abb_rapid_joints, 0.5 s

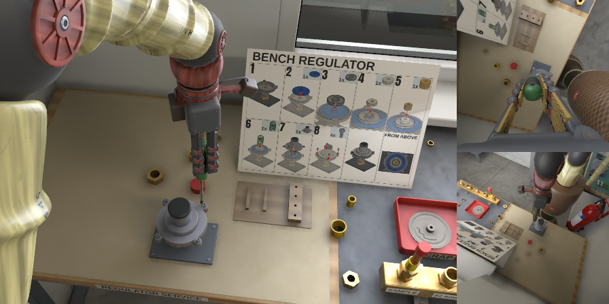R joints 13 -2 31 106 0 44 -121, 486 -100 258, 1 0 -100, -95 -31 -1, 30. Torso joints 253. Camera -37 -179 950, 61 4 -79, 7 -100 1
MoveAbsJ [12.7,-2.2,31.5,105.7,0.5,44.1,-121.0], vmax, fine, tool0;
g_MoveTo 30.5;
Set_torso [253.3];

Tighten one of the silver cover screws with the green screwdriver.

MoveAbsJ [12.9,-2.1,31.5,105.8,0.1,44.3,-77.2], vmax, fine, tool0;
g_MoveTo 21.3;
